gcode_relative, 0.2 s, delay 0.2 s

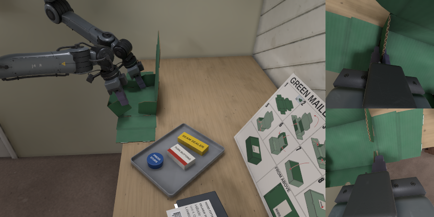R 402 -122 907, 27 1 -96, 1 -100 -1, 0. L 461 118 839, 34 5 -94, 13 -99 0, 7. Base. Camera 541 -924 1455, 1 80 -59, 100 -4 -3

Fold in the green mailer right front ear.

T1 G91 G1 X12.5 Y9.2 Z-7.9 A0.1 B-5.8 C0.0 S46.0
T2 G91 G1 X0.0 Y0.0 Z0.0 A0.0 B0.0 C0.0 S0.0
